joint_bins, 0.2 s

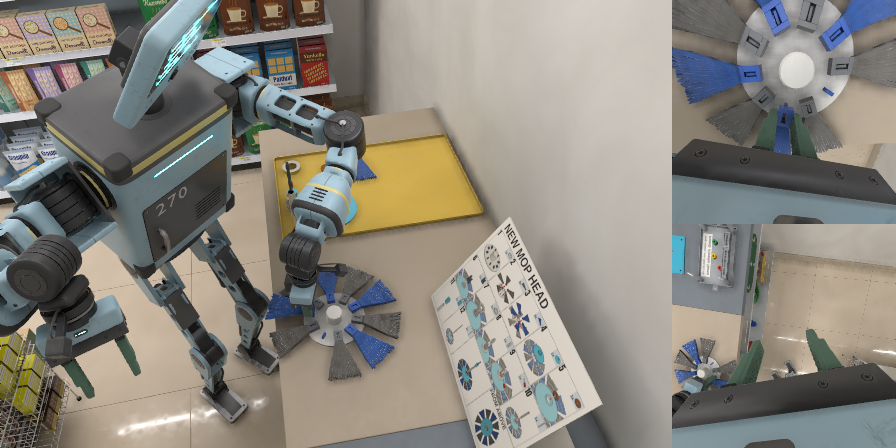R joints 135 73 -89 111 -90 104 -121, 437 -423 356, 32 -14 -94, -39 -92 0, 60. L joints 103 11 -104 89 -93 75 108, 451 0 43, 0 0 -100, 48 -88 0, 19. Torso joints 478. Base. Camera 966 -489 1073, -44 53 -73, 80 60 -5

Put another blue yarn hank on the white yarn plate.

128 128 128 128 128 128 128 140 124 127 126 125 125 125 127 26 128 128 128 128
